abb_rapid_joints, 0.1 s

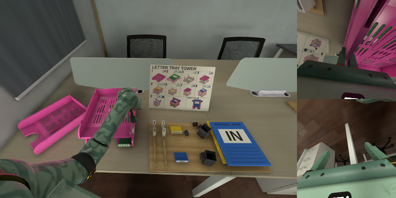R joints -45 -3 19 122 39 -59 -8, 169 -326 725, 41 0 -91, -2 100 -1, 110. L joints 24 9 -9 99 31 -108 64, 545 276 874, 47 19 -86, -37 93 1, 8. Torso joints 363. Base. Head 20 44. Camera 134 28 1404, 68 25 -69, 34 -94 0
T_ROB_R: MoveAbsJ [-45.1,-2.8,19.0,122.5,39.1,-58.9,-8.2], vmax, fine, tool0;
T_ROB_R: g_MoveTo 110.0;
T_ROB_L: MoveAbsJ [23.9,8.8,-9.2,98.7,30.8,-108.3,64.0], vmax, fine, tool0;
T_ROB_L: g_MoveTo 8.2;
Set_torso [363.1];
Set_base [0.0,0.0,0.0];
Set_head [20.0,44.0];

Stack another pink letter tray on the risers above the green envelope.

T_ROB_L: MoveAbsJ [23.9,8.8,-9.4,98.4,30.6,-108.2,64.0], vmax, fine, tool0;
T_ROB_L: g_MoveTo 0.0;
Set_head [19.9,44.1];
